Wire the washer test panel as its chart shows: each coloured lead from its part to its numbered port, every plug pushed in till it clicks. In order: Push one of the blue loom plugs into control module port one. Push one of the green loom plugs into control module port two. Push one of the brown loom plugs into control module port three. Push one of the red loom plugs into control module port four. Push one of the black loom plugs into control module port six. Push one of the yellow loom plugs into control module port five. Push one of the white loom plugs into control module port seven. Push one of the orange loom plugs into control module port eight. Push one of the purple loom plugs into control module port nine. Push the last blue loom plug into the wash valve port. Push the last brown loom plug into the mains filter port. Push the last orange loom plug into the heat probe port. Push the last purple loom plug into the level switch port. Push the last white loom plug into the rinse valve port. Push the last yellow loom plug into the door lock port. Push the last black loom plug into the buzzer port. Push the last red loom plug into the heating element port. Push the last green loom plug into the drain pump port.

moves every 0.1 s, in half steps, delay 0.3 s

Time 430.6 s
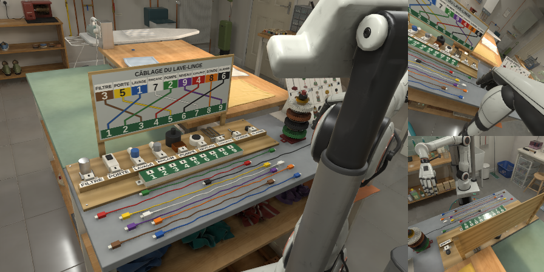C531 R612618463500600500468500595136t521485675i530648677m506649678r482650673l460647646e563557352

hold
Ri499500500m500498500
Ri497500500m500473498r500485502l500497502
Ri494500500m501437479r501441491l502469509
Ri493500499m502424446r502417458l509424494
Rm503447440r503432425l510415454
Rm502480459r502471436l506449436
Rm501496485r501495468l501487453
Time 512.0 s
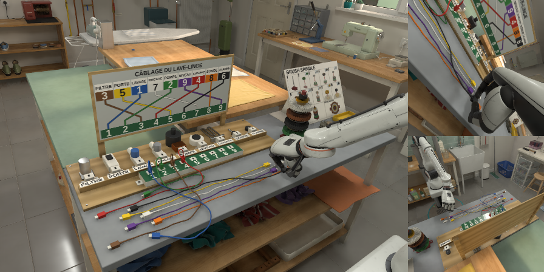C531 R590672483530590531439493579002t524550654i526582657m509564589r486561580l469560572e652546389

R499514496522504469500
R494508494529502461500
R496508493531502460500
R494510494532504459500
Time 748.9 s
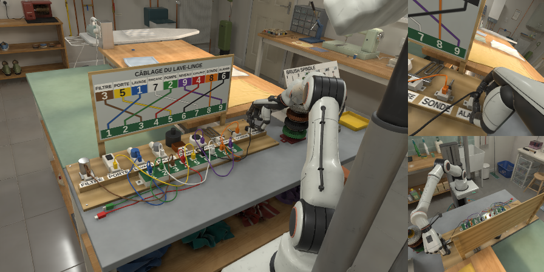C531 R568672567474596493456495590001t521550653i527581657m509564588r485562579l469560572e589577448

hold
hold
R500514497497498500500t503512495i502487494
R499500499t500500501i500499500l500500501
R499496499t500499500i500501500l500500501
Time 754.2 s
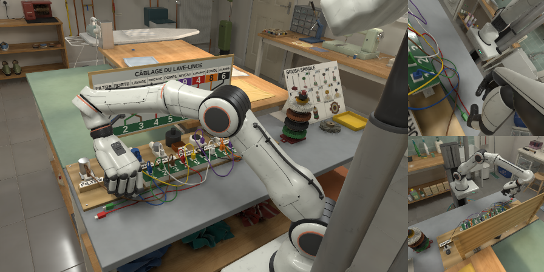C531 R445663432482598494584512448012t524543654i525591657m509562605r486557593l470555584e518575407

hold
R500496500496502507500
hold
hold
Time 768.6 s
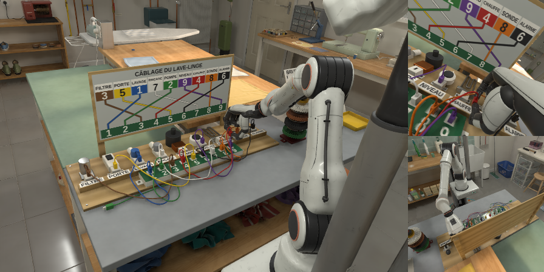C531 R540668540476597506447482583003t522547655i526578658m509565587r486562578l468560571e578557425

R464468520483502497500t504521491i504481488m500500501
R465482516t504520491
R482490507499500499500t504515494i499485492m499500500l501500500
R497496500t505516493i502484491
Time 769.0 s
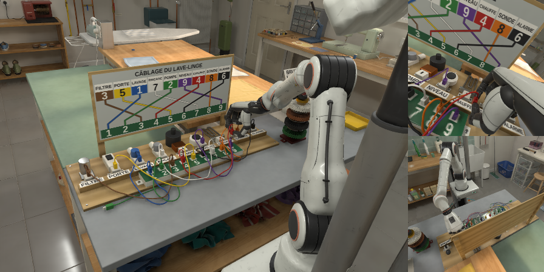C531 R539662538476597495447491584002t522547655i528578658m509565587r485562578l468560571e578556424

Rt504514494i500486492l501499500
Rm500499501r500499500l501499501
hold
hold
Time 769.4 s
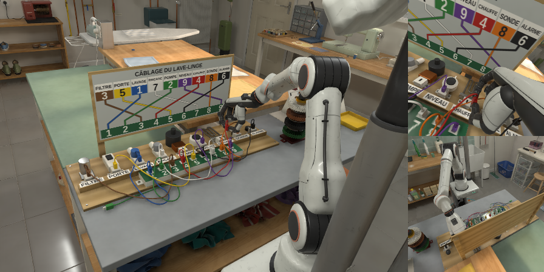C531 R535660540477597491447495585002t522547655i534577658m509565588r485562578l468560571e576557426

hold
R490498516512502481500
R479498533524502464500
R474496536528502460500t503517493i503484491
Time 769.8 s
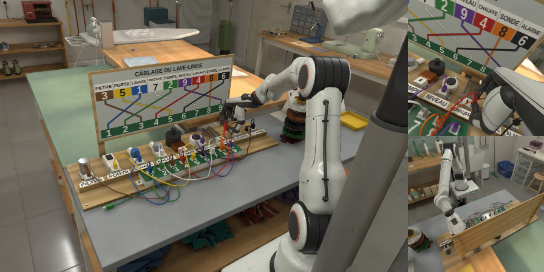C531 R535661540477597492447495585002t522547655i526578658m509564588r485561579l468559572e576557426

R479498533528504463500t504520491i504481489r500500501
R482506524521502473500t504523489i504479487
R486520517511500486500t505525488i505477485
R494532509t505527486i505475483
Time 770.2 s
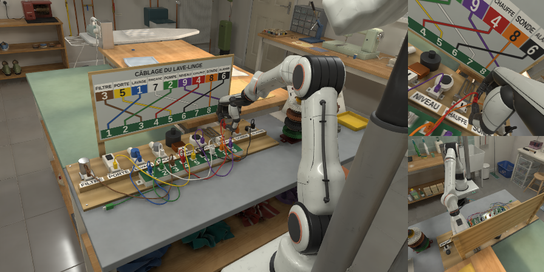C531 R533661545493600502447495585002t522547655i526578658m509564588r485561579l468559572e571557424

R500534500t505525487i504476484r500501499
R510524484t504521490i503480487m501501499r500501498l500501499
R521512467t504517493i503484491m501501498r500501497l500501498
R526508464t504514494i502486492m500501499r500501499l500500499
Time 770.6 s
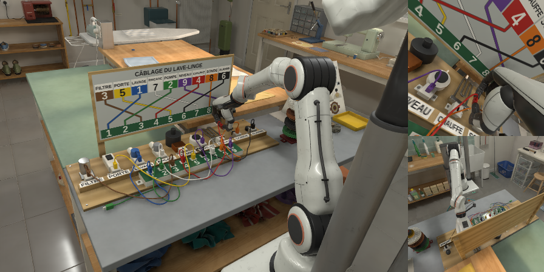C531 R530664551510599513447494585002t522547655i527578658m509564588r485561580l468559572e567558426

R521514470
R519516471500500500500t504516493i497485491m500499501r500500501l501500501
R522508466t504515493i500485491l501500501
Rt504515494i502485492
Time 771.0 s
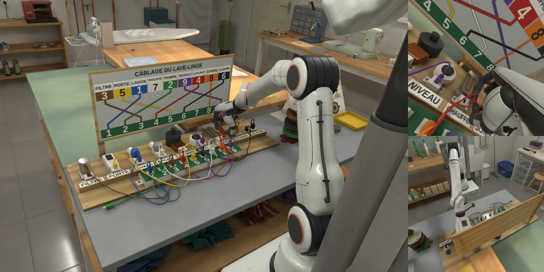C531 R533669547510599514447493585002t522548655i532577658m510565587r486562578l468560571e569556423

R499500501t503513494i503483491m500500501
R487504516t502515493i501480488r500499500
R483498523t502517492i502479487
R488480519t502513495i501484491
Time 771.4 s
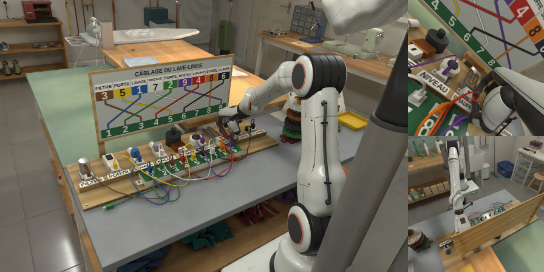C531 R537671541509598515448492585001t524549655i529580659m509564588r486562579l468560571e570554420

R494464506499500501500
R501458496492500514500
R507464487481500531500
R511470483474500541500t503515494i504482490l501500501
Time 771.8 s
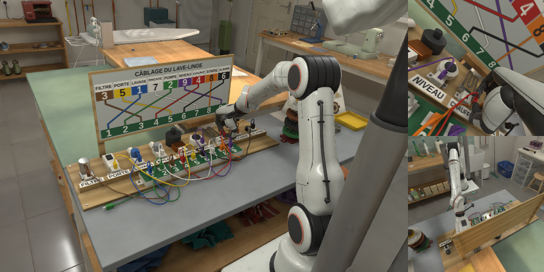C531 R534671545510599514448493585002t522548655i526579659m509564589r486561579l468560571e569556423

R511470483471502544500t503517492i504480487
R510478487479502533500t503520491i505478486
R506488494490500516500t503522490i505476484
Rt504525488i505474482
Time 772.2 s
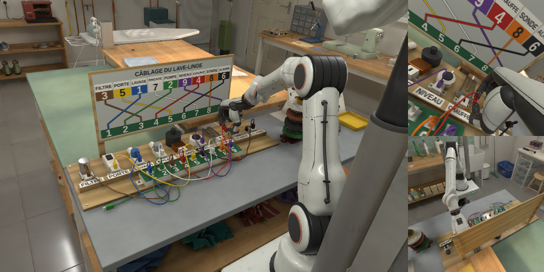C531 R534663542491600502449494586002t522548655i526579659m509564589r486561579l468560572e573556423

Rt504522489i505475483
Rt504518492i504479486m500501498r499501498l500500499
Rt503513495i503483490
Rt503512495i503484490m500500499r500501499
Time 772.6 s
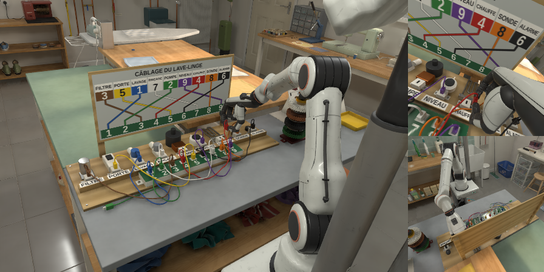C531 R535660540477597492450495587002t521548655i526579659m509564589r486561579l469560572e576557425

R493508499497504503500m500499501
R482522502496508504500t502513495r500500501l501500501
R476532502496508504500
R476530502497508506500m500500501
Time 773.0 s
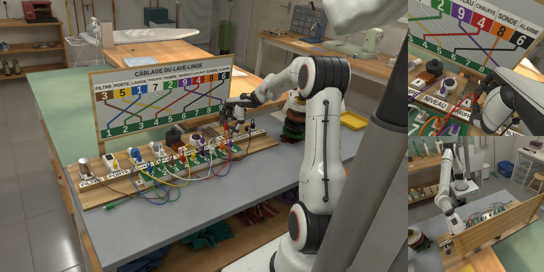C531 R534660540476597492451495587002t521548655i527578659m509565587r486562578l468560571e576557425

R484522502499506504500t503516494i502482489
R492518500t505515494i501484491
R497512500500502503500t505514495i503485492
R500508500t505515493i503484490
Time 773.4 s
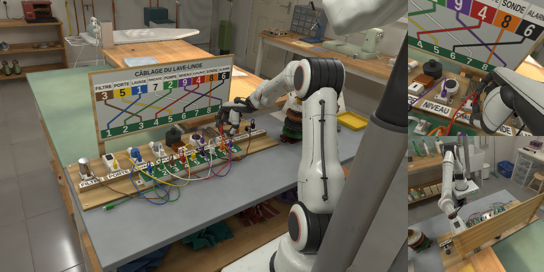C531 R529667541472596490456496590002t521548655i528578658m509564588r486562579l468560572e574559428

R503508500t504518492i503481488
R501510499t505521491i505479487
R501514496t505523489i505477485
R501518496t506525488i505475483
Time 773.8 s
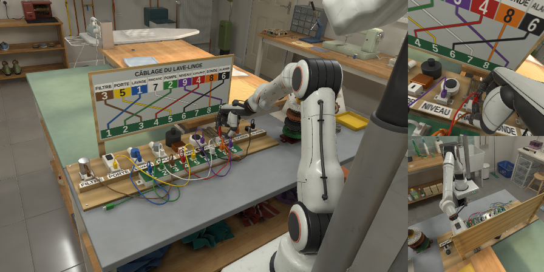C531 R528669542471595491457496590002t522548655i526578659m509564589r486562579l468560572e574560430

R500518497t506527487i506473482
hold
hold
R500512497496496501500
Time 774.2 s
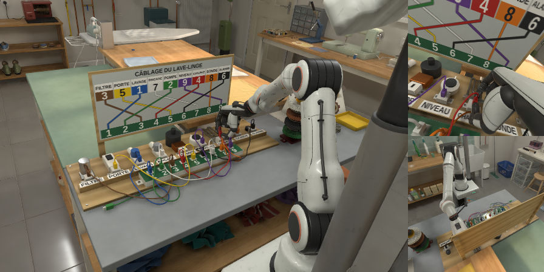C531 R529671542471595491457495590002t522548655i526578658m509564589r486562579l468560572e574560430

R500510497496492501500
R500514497496494501500
R500520497
R501524496499498501500
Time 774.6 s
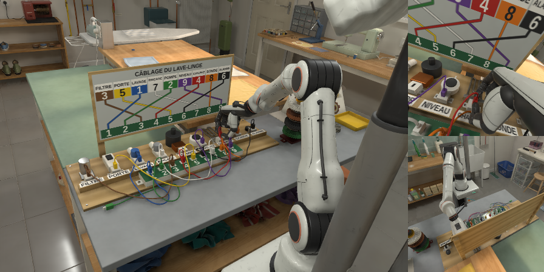C531 R529671542471595490456496589002t522548655i526578658m509564589r486562579l468560572e574561431

R501528496
R500528497
R500530497
hold
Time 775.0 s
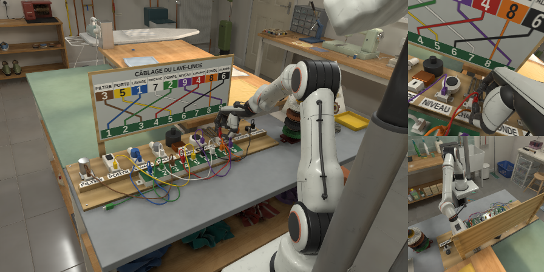C531 R529672542472595489454497589002t522548655i526578658m509564589r486562579l468560572e574562432

R500530494
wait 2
R500514497t505525489i505477485m500500502r500499501l501499501
R500500497t504514494i502490492m500498507r500497504l500500504
R500496497t502500499i499506497m499501510r500498508l501497509
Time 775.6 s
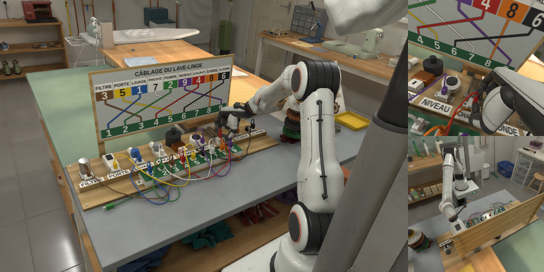C531 R529672542471595489454496589002t522547654i526578658m509564589r486562579l469560572e574562433

R501494499t503495500i499512498m500499508r500498508l501497507
R500490500t503494501i499512500l500498506
R500488500t502495501i499508501m500500503r500500503l500499505
R501482499t500498500i500502500m500500503r500500503l501499505
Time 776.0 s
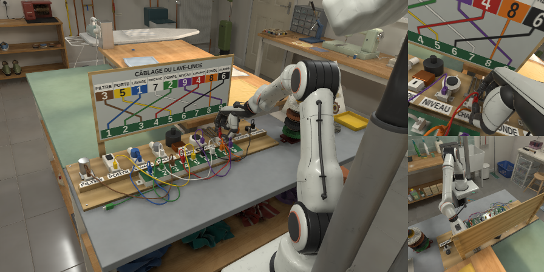C531 R529672542472595488453497588002t522548654i526579657m509563594r486559582l469559574e574562432

R501470499t499500500i500499500m499499506r500500503
R500434497m500500503r500500503
R498404490500504500500m500500502r500499502
R492420459499518499500t500501500m500500501
